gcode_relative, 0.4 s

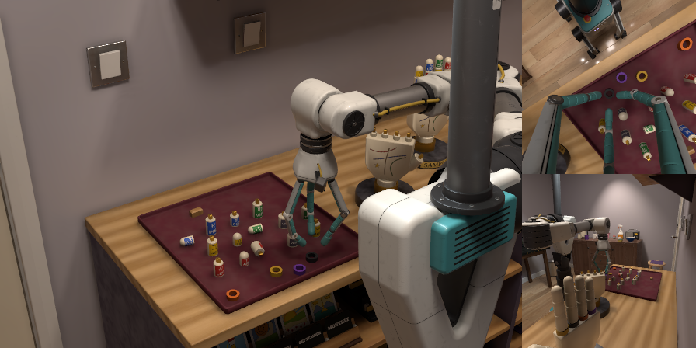R 441 -120 59, 0 0 -100, 89 46 0, 34, tips 0 -23 199, 20 12 199, -20 12 199. Base. Camera -454 647 873, 71 -51 -49, -59 -81 -1

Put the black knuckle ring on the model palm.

G91 G1 X0.6 Y0.2 Z-2.6 A0.2 B0.1 C15.4 S33.8
